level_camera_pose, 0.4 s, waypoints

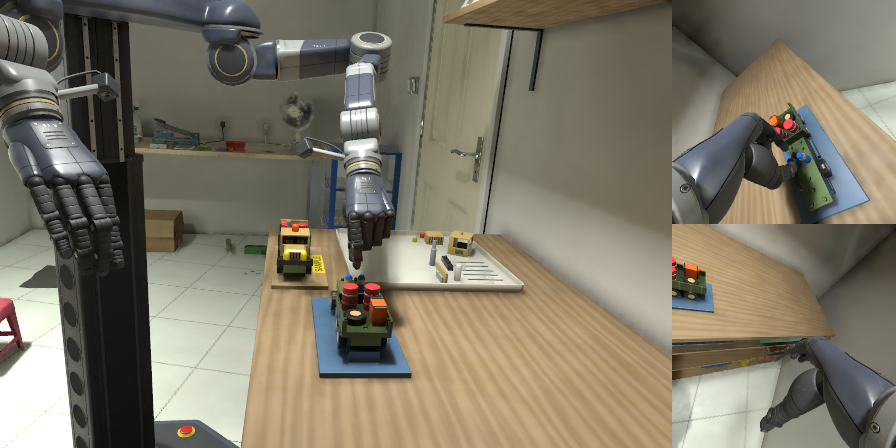R -270 185 519, 0 100 0, 80 0 -60, 96, tips 15 -12 123, 21 106 124, 4 106 125, -13 107 122, -28 104 102. L 48 270 773, 1 100 -3, -11 3 99, 10, tips 16 -29 124, 15 -63 125, 7 -45 63, -10 -43 57, -22 -42 51. Base. Camera 387, 2 27 96, 100 -6 0
R433546380500600500580500440096t500500500i500500500m500500500r500500500l500500500 L512567443501600497489503599010t500500500i500500500m500500500r500500500l500500500 B500500500

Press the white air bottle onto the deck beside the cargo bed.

L531565456502600498469502595011t500501500i500497500m500502506r500502507l500502505
